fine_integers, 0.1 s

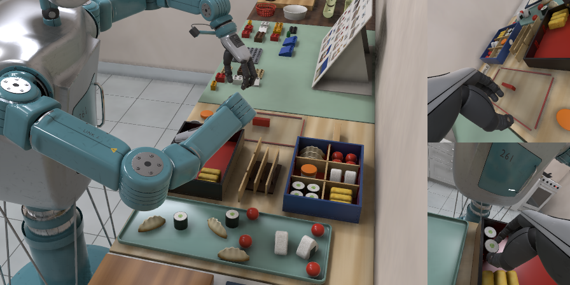R 409 -98 845, -17 -18 -97, -79 62 3, 12, tips 15 28 124, 15 67 125, 7 44 69. L 529 259 911, 0 0 -100, -77 64 0, 40, tips 15 -20 124, 21 -74 125, 4 -74 125. Base. Camera 550 -1079 1590, -6 83 -55, 100 6 -1
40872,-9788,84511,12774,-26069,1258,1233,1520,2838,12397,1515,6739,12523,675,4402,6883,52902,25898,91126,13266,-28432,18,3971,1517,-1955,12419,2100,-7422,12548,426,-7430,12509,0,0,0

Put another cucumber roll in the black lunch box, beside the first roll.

40875,-9787,84110,12791,-26083,1264,1004,1520,2938,12397,1515,6639,12523,675,4402,6783,52917,25906,91129,13264,-28433,19,3978,1531,-1850,12427,2096,-7405,12547,422,-7366,12503,5,-9,-1
